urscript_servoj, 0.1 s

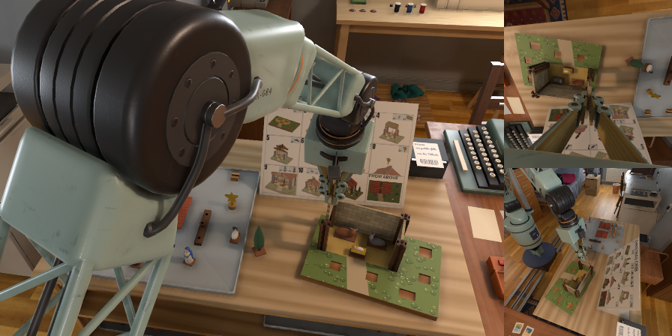R joints 24 36 88 5 42 -15, 879 -350 193, 25 -5 -97, 20 98 1, 5. Torso joints 17. Base. Camera 185 -286 888, 73 13 -67, 16 -99 -2
servoj([0.4127, 0.6282, 1.5315, 0.0853, 0.7336, -0.2632])
rq_move(248)
set_torso([0.017])
set_base([0.000, 0.000, 0.0000])

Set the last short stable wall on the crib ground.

servoj([0.4078, 0.6426, 1.4960, 0.0692, 0.7893, -0.2455])
rq_move(255)
set_base([0.000, 0.000, 0.0002])
